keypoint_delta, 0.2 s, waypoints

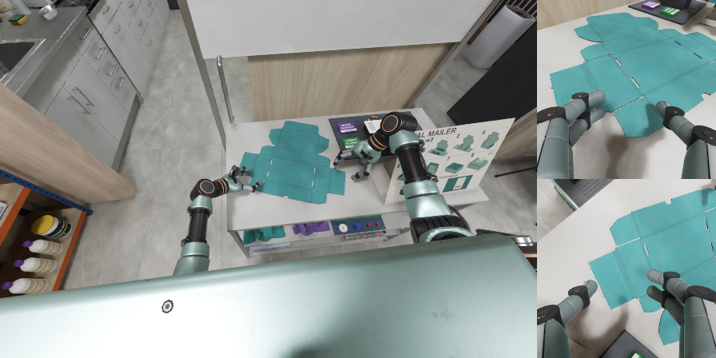R 294 634 400, -35 93 -6, -80 -27 53, 61, tips 0 -45 145, 12 33 147, -12 33 147. L -73 711 411, 61 55 56, 69 -3 -72, 63, tips 0 45 146, 12 -34 147, -12 -34 147. Base. Head -7 60. Camera 754, 0 87 49, 100 0 0

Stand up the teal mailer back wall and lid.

R508506504467493505500495509t500509500i500495500m500495500 L500501499491501509508500491t500491500i500506500m500506500 B500500500
